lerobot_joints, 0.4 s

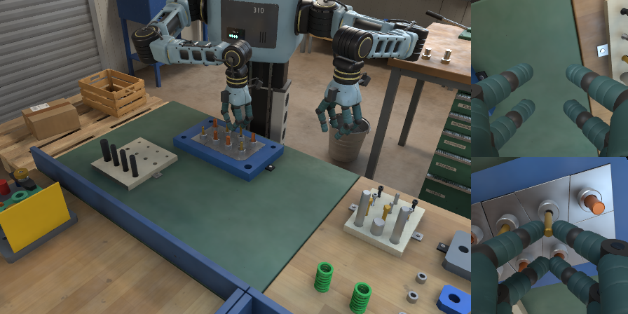R joints 77 7 -84 96 77 -96 30, 384 60 975, 0 0 -100, 54 84 0, 4, tips 19 -11 131, 19 9 131, -19 6 130, -19 -7 130. L joints 81 70 -70 102 -90 102 87, 459 359 1067, 0 0 -100, 55 83 0, 27, tips 18 21 131, 19 -22 131, -19 -21 131, -19 21 131. Torso joints 744. Base. Camera 1346 405 1570, -77 -28 -57, -35 94 1
{"right_j1.pos": 76.7, "right_j2.pos": 7.5, "right_j3.pos": -83.7, "right_j4.pos": 96.0, "right_j5.pos": 77.3, "right_j6.pos": -95.6, "right_j7.pos": 30.0, "right_grip.pos": 4, "right_thumb_x.pos": 18.7, "right_thumb_y.pos": -10.8, "right_thumb_z.pos": 130.9, "right_index_x.pos": 18.6, "right_index_y.pos": 9.4, "right_index_z.pos": 131.2, "right_middle_x.pos": -18.6, "right_middle_y.pos": 5.8, "right_middle_z.pos": 130.4, "right_ring_x.pos": -18.6, "right_ring_y.pos": -6.8, "right_ring_z.pos": 130.4, "left_j1.pos": 81.3, "left_j2.pos": 70.4, "left_j3.pos": -69.9, "left_j4.pos": 101.9, "left_j5.pos": -90.5, "left_j6.pos": 102.4, "left_j7.pos": 87.5, "left_grip.pos": 24, "left_thumb_x.pos": 18.5, "left_thumb_y.pos": 21.3, "left_thumb_z.pos": 130.9, "left_index_x.pos": 18.6, "left_index_y.pos": -21.6, "left_index_z.pos": 131.2, "left_middle_x.pos": -18.6, "left_middle_y.pos": -21.4, "left_middle_z.pos": 130.8, "left_ring_x.pos": -18.6, "left_ring_y.pos": 21.2, "left_ring_z.pos": 130.6, "t1.pos": 744.3, "forward.pos": 0.0, "left.pos": 0.0, "turn_left.pos": 0.0}

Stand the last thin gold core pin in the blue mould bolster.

{"right_j1.pos": 75.5, "right_j2.pos": 7.6, "right_j3.pos": -84.9, "right_j4.pos": 95.7, "right_j5.pos": 75.9, "right_j6.pos": -94.2, "right_j7.pos": 29.7, "right_grip.pos": 0, "right_thumb_x.pos": 18.7, "right_thumb_y.pos": -7.4, "right_thumb_z.pos": 129.7, "right_index_x.pos": 18.6, "right_index_y.pos": 2.8, "right_index_z.pos": 128.7, "right_middle_x.pos": -18.6, "right_middle_y.pos": 1.3, "right_middle_z.pos": 128.3, "right_ring_x.pos": -18.6, "right_ring_y.pos": -2.2, "right_ring_z.pos": 128.3, "left_j1.pos": 81.3, "left_j2.pos": 70.4, "left_j3.pos": -69.9, "left_j4.pos": 102.0, "left_j5.pos": -90.5, "left_j6.pos": 102.3, "left_j7.pos": 87.5, "left_grip.pos": 24, "left_thumb_x.pos": 18.5, "left_thumb_y.pos": 21.0, "left_thumb_z.pos": 130.7, "left_index_x.pos": 18.6, "left_index_y.pos": -22.0, "left_index_z.pos": 131.2, "left_middle_x.pos": -18.6, "left_middle_y.pos": -21.7, "left_middle_z.pos": 130.8, "left_ring_x.pos": -18.6, "left_ring_y.pos": 20.9, "left_ring_z.pos": 130.7, "t1.pos": 744.3, "forward.pos": 0.1, "left.pos": 0.0, "turn_left.pos": 0.0}
